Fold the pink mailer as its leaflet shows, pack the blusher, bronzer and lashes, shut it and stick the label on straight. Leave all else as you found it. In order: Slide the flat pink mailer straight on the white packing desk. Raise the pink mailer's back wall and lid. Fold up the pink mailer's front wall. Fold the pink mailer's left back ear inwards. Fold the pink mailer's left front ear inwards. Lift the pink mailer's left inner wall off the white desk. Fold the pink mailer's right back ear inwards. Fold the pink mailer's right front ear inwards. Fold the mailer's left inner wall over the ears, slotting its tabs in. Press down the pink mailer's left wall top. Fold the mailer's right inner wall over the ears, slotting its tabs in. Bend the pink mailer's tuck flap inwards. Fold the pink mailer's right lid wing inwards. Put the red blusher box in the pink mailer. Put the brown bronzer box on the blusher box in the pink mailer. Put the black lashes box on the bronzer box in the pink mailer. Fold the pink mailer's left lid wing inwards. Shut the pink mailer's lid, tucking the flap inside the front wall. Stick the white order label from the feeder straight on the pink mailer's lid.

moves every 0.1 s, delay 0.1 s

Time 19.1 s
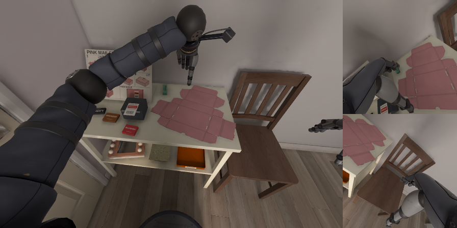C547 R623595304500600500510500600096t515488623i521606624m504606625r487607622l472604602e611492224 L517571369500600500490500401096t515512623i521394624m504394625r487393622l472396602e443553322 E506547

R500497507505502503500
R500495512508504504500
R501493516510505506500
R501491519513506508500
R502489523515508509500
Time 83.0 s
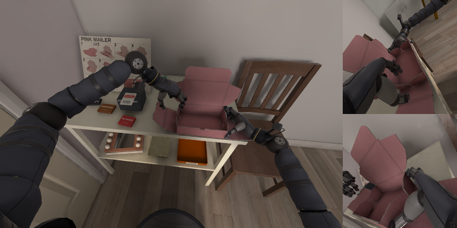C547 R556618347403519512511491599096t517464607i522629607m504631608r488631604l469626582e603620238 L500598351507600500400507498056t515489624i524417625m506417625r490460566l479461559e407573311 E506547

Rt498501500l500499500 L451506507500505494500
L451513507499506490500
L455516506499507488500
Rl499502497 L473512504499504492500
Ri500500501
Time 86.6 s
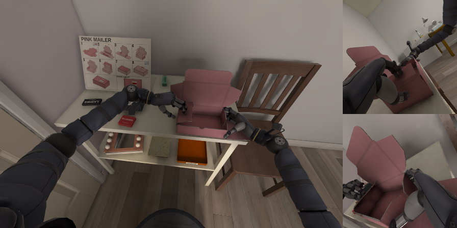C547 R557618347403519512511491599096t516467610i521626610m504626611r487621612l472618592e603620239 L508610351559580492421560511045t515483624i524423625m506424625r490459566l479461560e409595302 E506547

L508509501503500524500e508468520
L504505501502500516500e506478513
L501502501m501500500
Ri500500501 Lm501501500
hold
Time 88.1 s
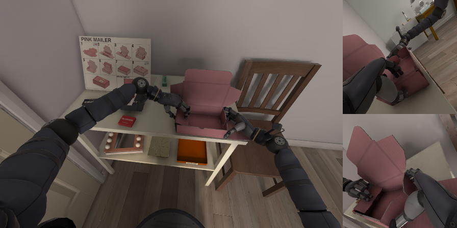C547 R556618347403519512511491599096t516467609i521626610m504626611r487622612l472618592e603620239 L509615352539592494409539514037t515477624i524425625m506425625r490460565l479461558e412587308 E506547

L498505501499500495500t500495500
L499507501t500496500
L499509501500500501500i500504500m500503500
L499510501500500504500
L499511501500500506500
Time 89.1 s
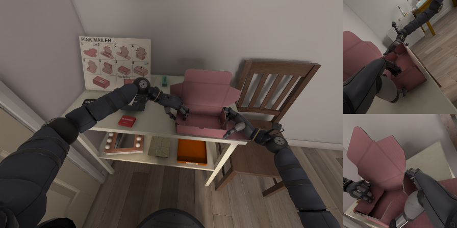C547 R556618348402519512510491599096t516468610i521626610m504626611r487622612l472617592e603621239 L508618353530595498406530515031t515473624i523427625m506427625r490458562l479461558e413586309 E506547

hold
hold
R500502502500500500500 L500502502500500500500t500499500
hold
hold
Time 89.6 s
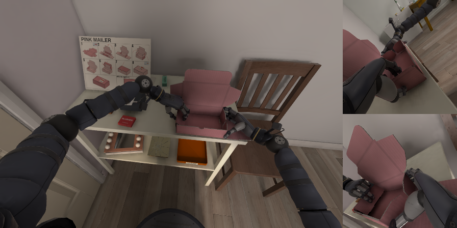C547 R556618347403521512510490599096t516468610i521626610m504626611r487622612l472617592e603620239 L508618353525597500404525516027t515470623i524429625m507429624r490459562l479461558e413584310 E506547

Rl500501499 Lt500498500m500502500
hold
Li500503500
R499502500498500503500 L499507500497500501500m500503500
R498504499497499504500 L497513499496499502500t500498500
R498505499497499504500 L497515499496499502500t500496499i499504499m500503499l500499499
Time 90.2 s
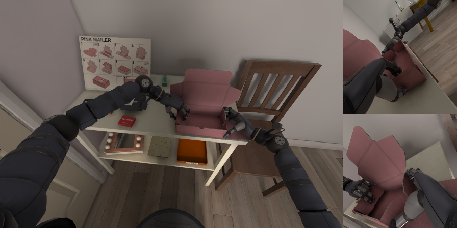C547 R556618347403519512510491599096t515468610i521626610m504626611r487622612l472618592e603620239 L508618353525597499404525515026t515470623i524429625m507429625r490459562l479461558e414584310 E506547

Rt500498498i500501499m500502499r500503498l499502498 Lt501495499i499505499m500504499r500500501
Ri500502498m500503498r501507494l498507492 L497515499t501494499m499504499
Rt500498498i500503498r501508493l498507492 Lt501493499i500505500m499505499r500501501l500500499
Ri500501499r500505496l498506493 Lt501492498i500505499
Rr500501499 Lt501490498i499506499m500506499r500501501
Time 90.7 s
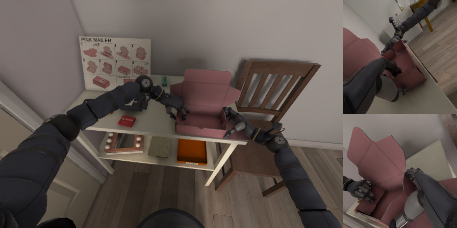C547 R556618347402518511509492599096t515466608i521628609m504628610r488627608l470622587e603620239 L508618353524597498404525514023t515470623i523431625m506431625r490457560l478460557e414584311 E506547

L497512500498500503500t501488497i499507499
L496510500498500505500t501487497i499507499m500506498
L496509500498499504500t502486496i499508498m500507498
L496509500t502486496i499508498m500508498
Rl500501499 L495509500497499501500t502484495i499509498m500508498
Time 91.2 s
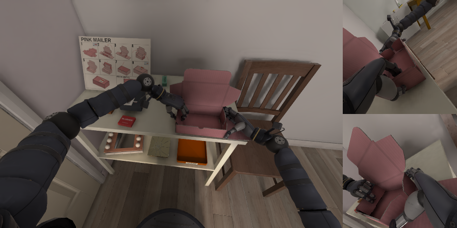C547 R556618347402518511509492599096t515466608i521628608m504629609r488629606l469625583e603620239 L507618353519598498403519515017t515467623i523435625m506435624r489457560l478460556e414582312 E506547

L494509500t502483494m500508497l501500499
L495509500498499501500t502481493i499509497m499509496
Rl499500500 L495509500498499502500t503480493i499510497m499509496
Lt503479492m499509496
Lt503478492i499511497m500510496r501502500
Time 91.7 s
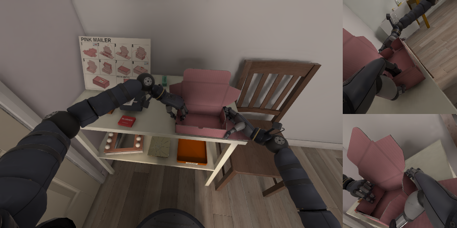C547 R556618347402518511509492599096t515466608i521628608m504629609r488629606l470625584e603620239 L507618353518598498403518515013t515465623i523437625m506437624r489456561l479460555e415581312 E506547

Rl499500499 Lt503477491m500511496
Lt503476490i499512496
Rl499500500 Lt503475489m499512495r500502500l500499499
Rl499502498 L497508500498499503500t504474489i498513496
L499507500499499509500
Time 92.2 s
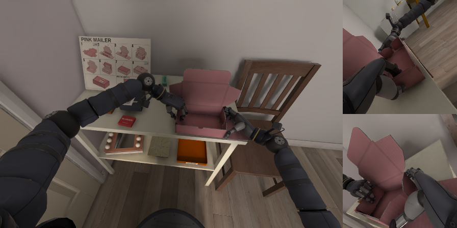C547 R556618347402518511509492599096t515466608i521628608m504629609r488629606l470623585e603620239 L507618353517599498403517515012t515464623i523438625m506438625r490456560l479460555e415581312 E506547

Rl499500500 L501506500500499513500t504473488i498514495m500513494r500502500
L501505500500499515500t504472487r500502499
L501504500500499511500t504470486i498515494m500514494
L500503500499500504500
L499503500499500498500t505469484i498515494m499514493
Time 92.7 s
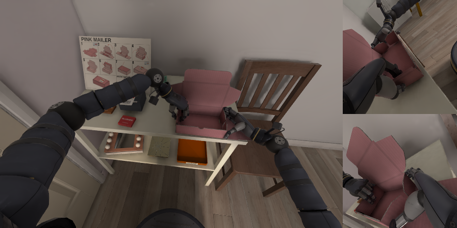C547 R556618347402518511510492599096t515466608i521628608m504629609r488629606l470624584e603620239 L507619353497600500401497515008t515462623i523440625m506440624r490458559l478459554e420575316 E506547

L498502500499500495500
Rl499500501 L497502500498500494500t505467483i498516494m498515493l500500499
R500505500 L497502501498499493500e491506495
L498502501498499494500t505466481i498517493m499516492
Lt506465480i498517492r500500499
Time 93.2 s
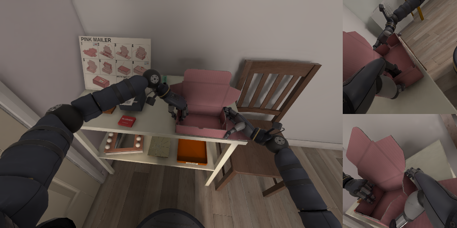C547 R556618347402518511510492599096t515466608i521628608m504629609r488629606l470624584e603620239 L507619353504600499401504515007t515462623i522440625m505441624r490457559l478459553e418577314 E506547

Lt506464479i498518492m500516491
hold
Rl499499502 Lt506463478m501516491
L499502501499499498500
L498502501498499493500t506464479r500501499l501499499
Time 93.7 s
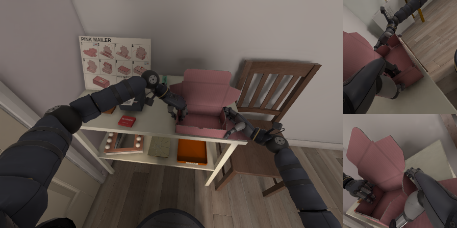C547 R556618347402518511510492599096t515466608i521628608m504629609r488629606l470624584e603620239 L506619353506600499401506515005t514461623i522442624m504442624r490456558l478459553e417578314 E506547

L498502501497498487500t504471485i499513494m499512494l500499498
L497503501496498485500t503477490i500510496m499509496r500500499
L497504501496499485500t502480492i500508497m499507497
Rl498501499 L497509501t502483493i500507498m500506497
L498515501t501484494i500506498m500505497
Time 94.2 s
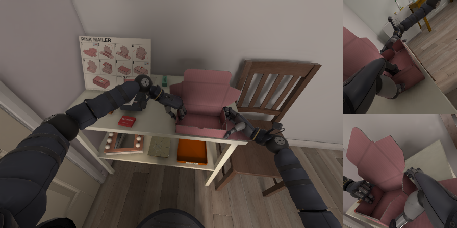C547 R556618347402518511510492599096t515466608i521628608m504629609r488629606l470623586e603620239 L506618353525597497404525515006t515462623i523441624m506441625r489455558l478458551e413584310 E506547

L498520500498499502500t501486495i500505498
L498523500498499504500t502487495
L497524500497499504500t501488496
L497524500i499504499m499504498
Lt501489497
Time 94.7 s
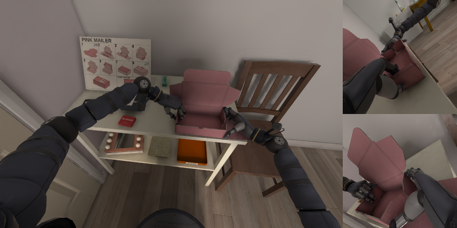C547 R556618347402517510509492599096t515466608i521628608m504629609r488629606l470624585e603621240 L506619354525597499404525515005t516462623i524442624m507442624r489454559l478458551e413585310 E506547

Lt501490497
Lr500501499
Li499503499m500503499
L498517500t501494498i500502499m500502499e501502500
L499505500495500502500t500499500i500501500m500501500r500501500e501496502
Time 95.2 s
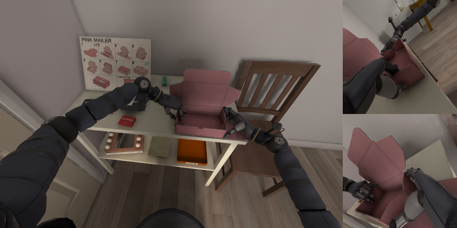C547 R556618347402517510509492599096t515466608i521628608m504629609r488629606l470624585e603621240 L506620354525597499404525515006t516462623i523442625m506442624r489454559l478458551e413585310 E506547

L500496500t500501500i500499500m500499500r500501500
L502495500t500503500i500498500m500498500r501500500
L503496500t500504500i500497500m500497499r500499500
L504498500t500507501i500495500m500495500r500501501l500501501
Lt500507500i500495500m500495500r500503504l500500503
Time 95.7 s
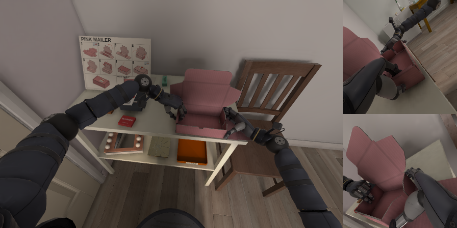C547 R556618347402518511510493599096t515466608i521628608m504629609r488629606l470624585e603620239 L506618353523597496404524514012t515465623i524439625m506439624r490454559l478458551e414583310 E506547

L502500501t500506501m500496501r500502503l501501503
Li500498500r500503504l501503504
Rl498500499 Lr500502503l501502504
Lr500502503l500500504
L499501501499500495500t500501500i500499500m500499500
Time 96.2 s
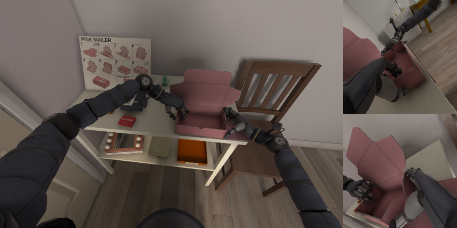C547 R556618347402518511510493599096t515466608i521628608m504629609r488629606l470624585e603620238 L507617353524597495404524514025t515473624i524434625m506433625r490458564l478461555e414583311 E506547

L497500501498500485500l501500502
L495500501497500480500l501500501
L497502501498500487500
L499505501
L501506501500500501500
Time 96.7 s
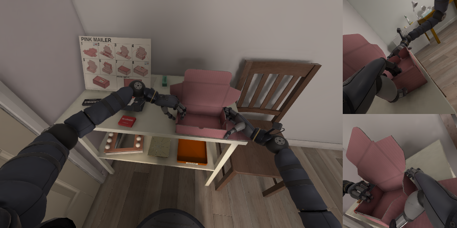C547 R556618347402518511510493599096t515466608i521628608m504629609r488629606l470623586e604620238 L507617353544590493411544513027t515474624i524433625m506432625r490459566l479461559e412590306 E506547

Rl498502497 L501507501500500504500
L501507500501500507500
L502507500501500509500r500501501
Rl498502496 L502509500501500510500
Rl498502496 L502510500501500510500r501501501
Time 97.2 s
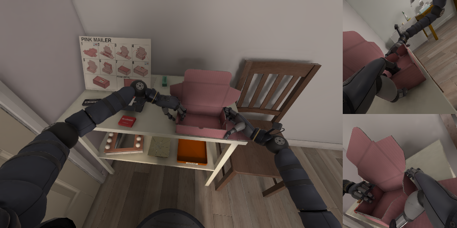C547 R556618347402518511510493599096t515466608i521628608m504629609r488629606l470623586e603620239 L506619353537593494408537514027t515474624i524432625m506432625r490459565l479461559e412589307 E506547

Rl498502496 L501511500500500509500r501500502
Rl498503495 L501512500499501508500e504493505
Rl498503494 Lr500500503
Rl498503494 Lr500500504
Rl498503494
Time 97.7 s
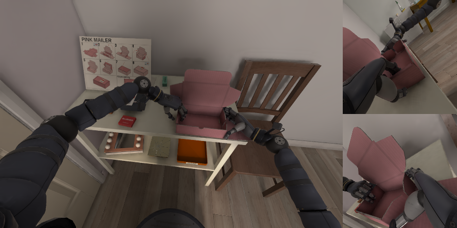C547 R556618347402518511510492599096t515466608i521628608m504629609r488629606l470624584e603620239 L506619354526597498404526515027t515474624i524432625m506432625r491460564l479461559e413584310 E506547

hold
Rl498503495 L502511500497500503500t500495500i500504500m500505500r499499502
L503509500497500505500
L504507499498501505500t500495500m500505500
L503507499498501504500t500496500i500504500m500505500
L501507499t500496500m500505500
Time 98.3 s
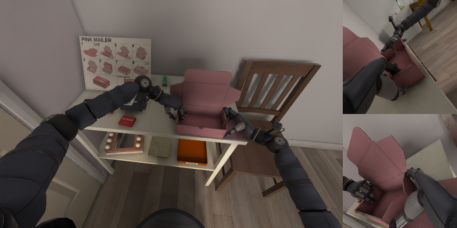C547 R556618347402518511510493599096t515466608i521628608m504629609r488629606l469626582e603620239 L506619353523597498404523514018t515469624i524436625m506437625r490461564l479461559e413583310 E506547

L500507500498501503500t500496500i500504500m500505500
L500507500t500495500i500504500m500501500
L499507500498500503500t500495500i500502500m500500499
Rl498502496 Lt500495500i500499500
L498508500499501503500t500495500
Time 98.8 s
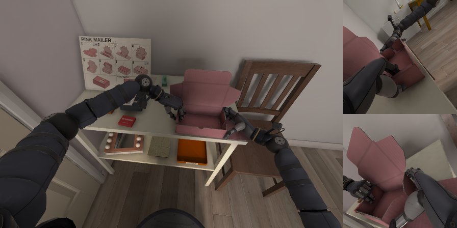C547 R556618347402518511510493599096t515466608i521628608m504629609r488629606l469626582e603620239 L506619353521598497403521514008t515463625i524440626m506440626r490460564l479461559e414582311 E506547

L498508500499501503500t501494498i499504499m500504499
Lt503475488i497516494m499515493r500500499l500500498
Rl498502496 Lt506459473i496526488m498525486r500500497
Rl498502496 Lt508453465i495530485m498528483l501500497
Rl498502496 Lr500500497
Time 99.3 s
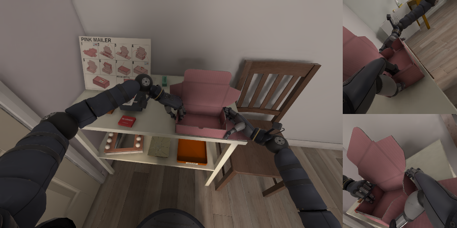C547 R556618347402518511509493599096t515466608i521628608m504629609r488629606l469626582e603620239 L505619353519598498403519515004t515459624i523440625m506440626r490460564l479461558e414582311 E506547

Rl498502496 L498507500498500499500t507457470i497525488m498524486r500499497l501499498
Rl498502496 L498505500497500493500t505463477i497521491m498520489l500500498
Rl498502496 L498505500497499491500t504469483i497517493m499517491r500499497l500500498
Rl498502496 L498510500t502477489i496514495m499513494l500500498
Rl498502496 L498515499498500500500t501481492i497512496m498511495r500499497l500499498
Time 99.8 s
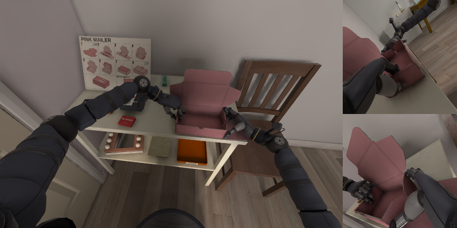C547 R556618347402518511510493599096t515466608i521628608m504629609r488629606l469626582e603620239 L505619353525597496404526515003t516458623i525440625m507441625r490458560l479460555e412585309 E506547

Rl498502496 L498519500499500504500t501484493i498511496m499510495l500499498
Rl498502496 L497522500499500505500i498510496l500499498
Rl498502496 L497522500t501485494m499509496r500500498
Rl498501497 Lt501486495i498509497l500499499
Rl498501497 L497522500t501487495m499509496
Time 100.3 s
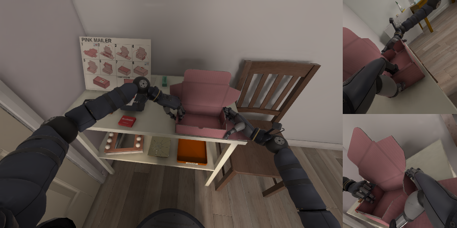C547 R556618347402518510509492599096t515466608i521628608m504629609r488629606l469626582e603620240 L505620354526596498405526515004t516459623i524440625m507440626r490455558l478459552e413585310 E506547

Lm500508496
L497521500t500492498i499505499m500505498r500501499
R500504503 L498517499497500502500t500499500i500501500m499501500r500501500
R500504504 L499513499t500501500i500499500m499499500r500500501
R500504504 L501509499t500502500i500498500m500498500r499500500
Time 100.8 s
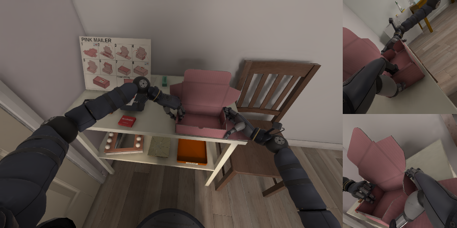C547 R556618347402517510509492599096t515466608i521628608m504629609r488629606l469626582e603620240 L505619354526597498405526515006t516459624i523439626m506439626r490455558l478458551e413585310 E506547

Rl499502496 L502504499497499503500t500503500i500497500m500497500r500500499
R500505503l499502496 L504500498t500509500i500494500m500494500r500501501l500501501
R500506502 L505497498t500510500i500496499m500496499r500502503l500502504e502494503
Rl498502496 L504496500i500499499r500504505l500501504
Rl498502496 L503497501t499504501r500502503l501502504
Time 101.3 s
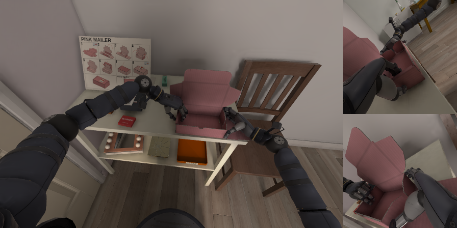C547 R556618348402518512511493599096t515466608i521628608m504629609r488629606l469626582e603620239 L507618352524597496404524514022t516470624i524433625m506433625r490456560l478460554e413584310 E506547

Rl498502496 Lm500501500r500502504l501502503
Rl498502496 Ll501501503
Rl498502496 Lt500501500r500501503
Rl498502496
Rl498502496 L500503501t500494499i500504500m500505500l500500502
Rl498502496 L499508502500500502500t500494500
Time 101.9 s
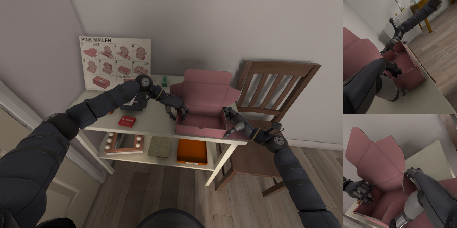C547 R556618348402518512511493599096t515466608i521628608m504629609r488629606l469626582e603620239 L507618352524597495404524514024t515473625i524434625m506434625r490459566l479461558e414583311 E506547

Rl498502496 L498511502501500504500i500504500m500505500
Rl498502496 L498508502t500496500i500504500m500505500
Rl498502496 L497508502499500503500t500501500i500504500m500505500
Rl498502496 Li500504500m500505500
Rl498502496 L496508502i500504500m500505500
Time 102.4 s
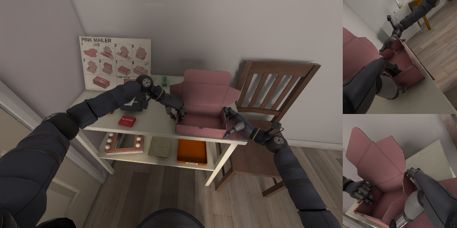C547 R556618348402518511510493599096t515466608i521628608m504629609r488629606l469626582e603620240 L507619353520598497403520514011t515467625i524440625m506442625r490459565l478461560e414582311 E506547

Rl498502496 L496508501499500502500i500504500m500500499
Rl498502496 L496508501t500494498i500502499m500504498
Rl498502496 Lt503473489i497512495m499514493r500501499l501499498
Rl498502496 Lt506457476i495521490m498523487r500500497l501500497
Rl498502496 Lt508454468i495526486m498527482l501500497
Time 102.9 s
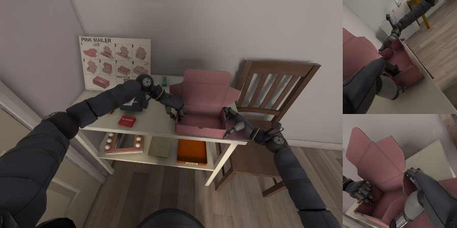C547 R556618348402518511510493599096t515466608i521628608m504629609r488629606l469626582e603620239 L506619353519598498403519515005t515463623i524443625m506444625r490459565l479461560e414582311 E506547

Rl498502496 Lt508455469r500500497l501500497
Rl498502496 L496506500498500499500t506459474i492522488m498524485r500500497
Rl498502496 L497504501497500493500t505465481i495520491m498521488r500500497l501500498
Rl498502496 L496505502497499490500t504472487i497516493m499518490l500500498
Rl498502496 L496510501t503479492i496512495m499515493r500499497l500500498
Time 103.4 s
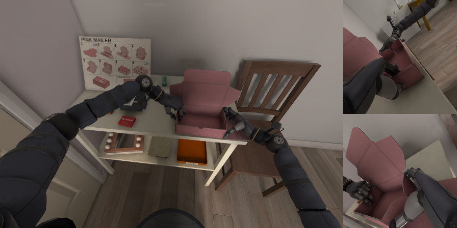C547 R556618348402518511510493599096t515466608i521628608m504629609r488629606l469626582e603620239 L506619353523597496404523515003t515461622i525443625m506444625r490458561l479461555e413584310 E506547

Rl498502496 L497515500499500501500t501484494i495511495m499513493l500499498
Rl498502496 L497521501499500504500t501487495i497510496m499512494r500499497l500499498
Rl498502496 L496525501499500505500i498509496
Rl498502496 L496525501t501488496i498509497m498511495r500500498l500499499
Rl498502496 Lt501489496i498509497m499511495l500499499
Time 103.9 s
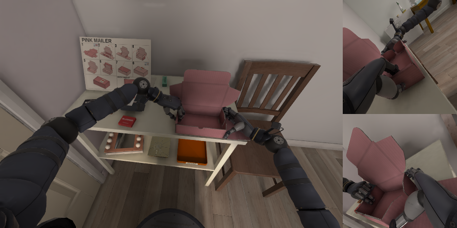C547 R556618348402518511510492599096t515466608i521628608m504629609r488629606l469626582e603621241 L506620354527596498405527514004t516461622i524442625m507442626r490456558l479460552e413585310 E506547

Rl498501496 Lt501490497i498508498m499510496
Rl498501497 Li498508497l500499499
Rt500498499i500501499m500501499r500501499l498502495 Lt500491497i499507497m499509496
L497516501t500496499i500503499m500504498r500501500
Rt500498499i500501499r500501499 L498505501t500500499i500499500m501500500r500500501l500501501
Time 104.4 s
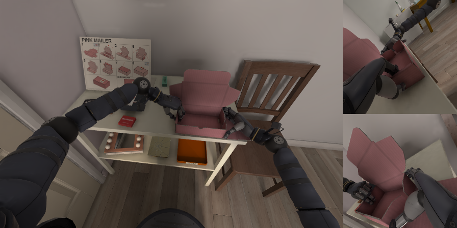C547 R556618348402517511510492599096t515465607i521628608m504629609r488630606l469626582e603621241 L506620354526596498405526515004t516461622i524442625m506442626r490456557l478458551e413585310 E506547

Rl498502495 L500498500t500502500i500498500m500499500e499493503
Rl498502495 L501493500t500503500i500498500m500498500
Rl498502495 L501483498499500501500t500504500i500497500m500497499
R501505501l498502495 L500474495500500502500t500511501i500490500m500489499r500502502l501500502
R504501500499501500500 L505472495500496504500t500520502i499483500m500482499l501502503
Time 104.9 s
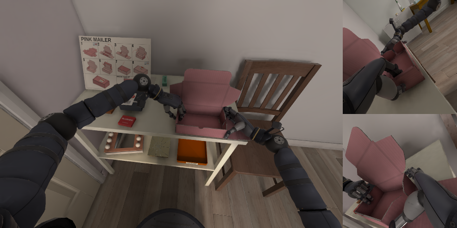C547 R556618348402518512510493599096t515463607i521629607m504630608r488631605l469627581e603620239 L506615352524597496404524514011t516464622i524438626m507439626r490456558l478459552e412581310 E506547

R509494499498503495500l498502496 L512473495500492507500r500504504l501501505
R522488496501503488500 L523481497500487510500t499511501i500492500r500502504
R537485492506501482500l500499501 L532491500500482511500r500500503l500500502
R545488489512498480500l501498503 L531509501500483511500t500502500r500500502l500500502
R547494487517495480500 L524529501500487509500r500500502e523497508
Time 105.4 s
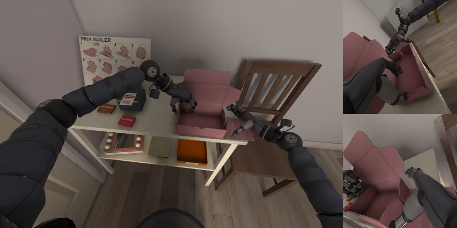C547 R565614346408535516513488598096t515463607i521629607m504630608r488631605l468627581e612613235 L514604350510600499401510495048t515484624i524421626m507421625r490459563l478461557e417571315 E506547

R547497486520494480500l501500500 L515542500500493506500t500501500l501500502e517508503
R547498486521494481500 L508546499500498504500r500500502
R542505486523493481500 L503537499500500502500
R536517487525491481500 L501521500500500501500
R529528489527489482500 L500511500
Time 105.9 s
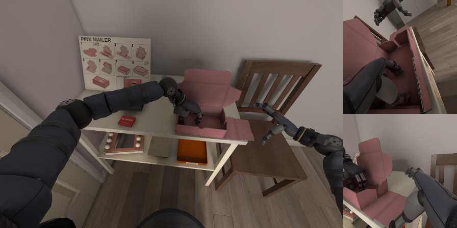C547 R590613339422558524494455589096t515463607i521629607m504630608r488631605l469625584e614612230 L521622350498600499401498483050t515485624i524421626m507421625r490459566l479461559e426575317 E506547

R523537491529489483500 L499513499
R520542492529489484500 L498514500i500497500m500498501
R520542493528489483500 L498514500
R514529496519492488500 Li500496500m500497501
R506512499507496495500 Lm500496501
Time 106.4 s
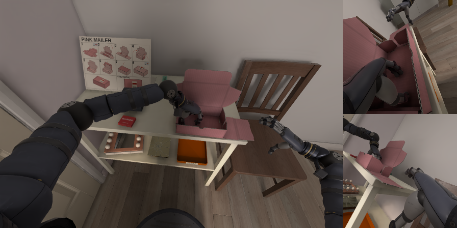C547 R606633334437562546456422545096t515463607i521629607m504630608r488631605l469625584e607617239 L522624351500600500401500483048t515486624i524423625m506423625r490459566l479461559e426576317 E506547

R501503501 Li500495501
Li500494501m500495502
hold
R501502502500500500500t500501501i500499502 Lm500495502
Rt500506506i501493508m501496504r499487506l500497503 Li500493501m500494502
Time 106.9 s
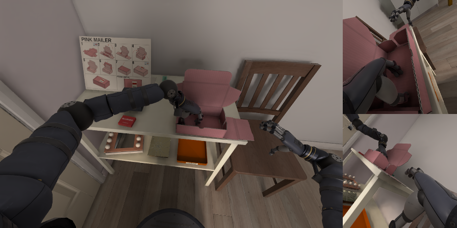C547 R607636333438562548452421538096t515463607i521629607m504630608r488631605l469625584e607617241 L522624351500600500401500483048t515486624i524423625m506422625r490459566l479461559e426576317 E506547

R500501502t502514511i502484513m502488510r499446508l502475518
Rt501519513i502483512m502482514r501418482l506434515
Rt500518510i501485509m501481512r503431457l509421482 Li499492501
Ri501490505l506446458 Lm500493502
Rl503481465
